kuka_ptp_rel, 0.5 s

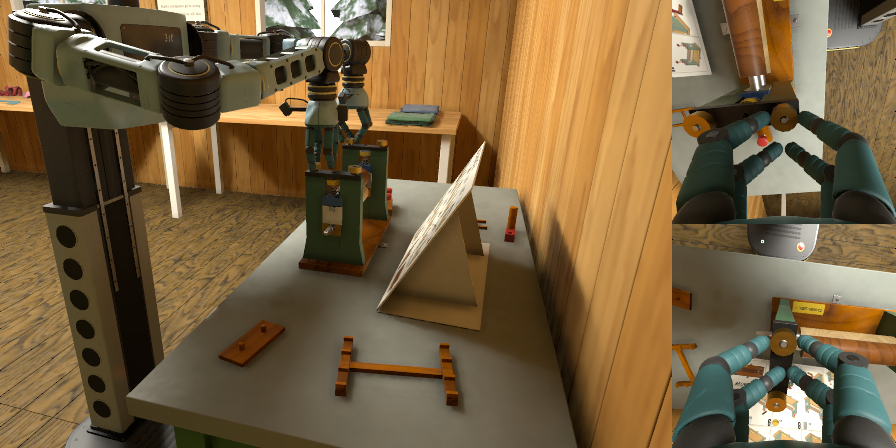R joints 74 4 -72 78 -110 102 152, 470 52 243, 0 0 -100, -12 99 0, 27, tips 19 -22 131, 19 21 132, -19 11 128, -19 -6 127. L joints 86 73 -87 104 -92 90 -155, 452 369 242, 0 0 -100, -99 10 0, 27, tips 19 21 131, 19 -22 131, -19 -9 128, -19 9 128. Torso joints 766. Base. Camera 778 -890 481, -26 90 -36, 96 28 1

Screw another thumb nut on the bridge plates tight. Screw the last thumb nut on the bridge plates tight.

R: PTP_REL {A1 3.17, A2 -0.52, A3 -4.64, A4 1.22, A5 4.40, A6 -2.82, A7 -56.15}
R: GRIP(33.3)
R: SET_thumb({thumb_x 0.0, thumb_y -0.3, thumb_z 0.1})
R: SET_index({index_x 0.0, index_y 1.1, index_z 0.1})
R: SET_middle({middle_x 0.0, middle_y 7.9, middle_z 2.2})
R: SET_ring({ring_x 0.0, ring_y -10.3, ring_z 2.4})
L: PTP_REL {A1 1.22, A2 1.95, A3 -1.59, A4 4.77, A5 0.16, A6 -0.56, A7 60.48}
L: GRIP(33.2)
L: SET_thumb({thumb_x -0.5, thumb_y 0.8, thumb_z 0.6})
L: SET_index({index_x 0.0, index_y 0.1, index_z 0.0})
L: SET_middle({middle_x 0.0, middle_y -8.5, middle_z 2.4})
L: SET_ring({ring_x 0.0, ring_y 9.0, ring_z 2.4})
